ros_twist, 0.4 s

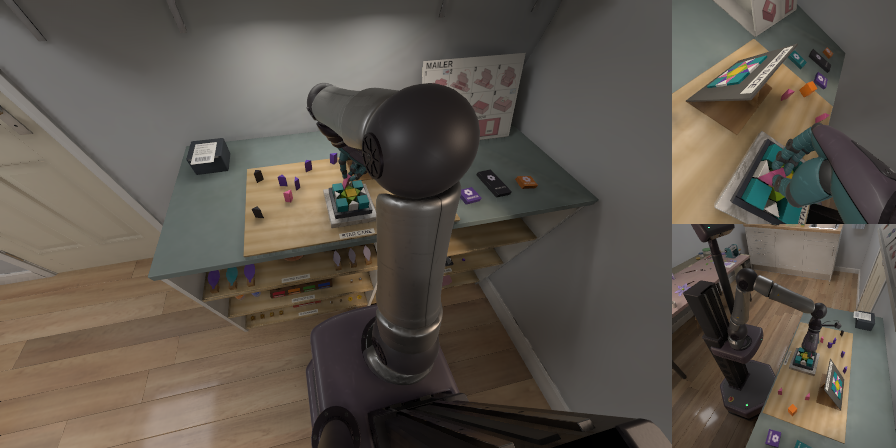R 517 -6 941, 0 21 -98, -3 -98 -21, 3, tips 15 36 124, 24 54 125, 6 56 125, -10 42 56, -22 42 51. Base. Head -12 54. Camera 13 139 1418, 57 -12 -81, -20 -98 0

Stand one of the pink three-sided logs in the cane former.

twist: {linear: {x: 0.000, y: 0.003, z: 0.001}, angular: {x: -0.02, y: -0.01, z: 0.00}}
gripper: {position: 0.000}
thumb: {thumb_x: 0.000, thumb_y: 0.000, thumb_z: 0.000}
index: {index_x: 0.000, index_y: 0.000, index_z: 0.000}
middle: {middle_x: 0.000, middle_y: 0.000, middle_z: 0.000}
ring: {ring_x: 0.000, ring_y: 0.000, ring_z: 0.000}
little: {little_x: 0.000, little_y: 0.000, little_z: 0.000}
cmd_vel: {linear: {x: 0.000, y: 0.000}, angular: {z: 0.000}}
head: {pan: 0.00, tilt: 0.00}
